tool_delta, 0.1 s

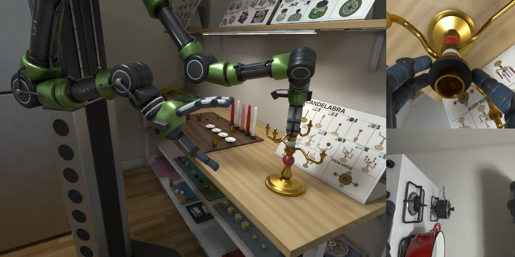R 52 193 470, 90 14 -42, 13 -99 -6, 126, tips 0 -75 146, 12 74 147, -12 74 147. L 348 301 793, 1 100 -2, 40 2 91, 44, tips 0 31 146, 12 -29 146, -12 -29 147. Base. Camera 535, 0 36 93, 100 0 0

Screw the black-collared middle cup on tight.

R500500500500500500500t500500500i500500500m500500500 L500500500499501520484t500493498i500504499m500504499 B500500500
